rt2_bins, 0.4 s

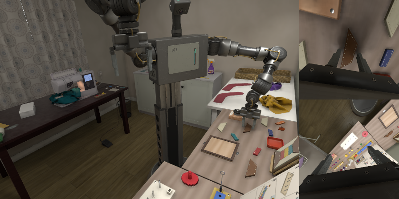R 483 -413 548, 0 0 -100, 0 100 0, 110. L 350 357 24, 0 0 -100, 84 55 0, 49. Base. Camera 1072 -565 680, -87 30 -38, 35 93 -8

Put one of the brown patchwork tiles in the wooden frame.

0 128 128 128 128 128 128 0 128 128 123 128 128 128 142 128 128 128
